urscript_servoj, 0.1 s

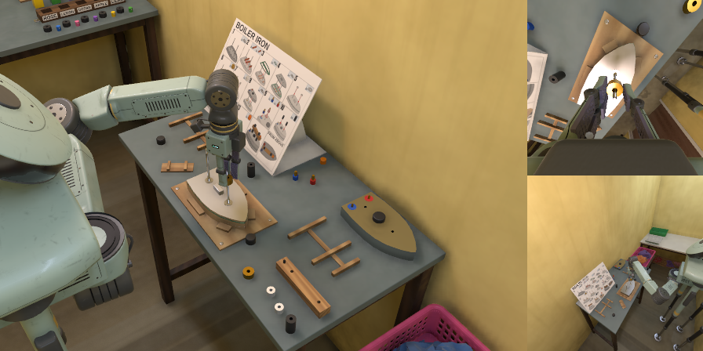R joints -83 108 69 114 65 101 -156, 602 152 132, 0 1 -100, -86 -50 -1, 25. Torso joints 604. Base. Camera 122 -726 1023, 41 62 -67, 83 -55 0
servoj([-1.4505, 1.8844, 1.2069, 1.9824, 1.1381, 1.7617, -2.7277])
rq_move(203)
set_torso([0.604])
set_base([0.000, 0.000, 0.0000])

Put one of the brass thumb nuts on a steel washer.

servoj([-1.4564, 1.8293, 1.2666, 2.0398, 1.2070, 1.7154, -2.7465])
rq_move(208)
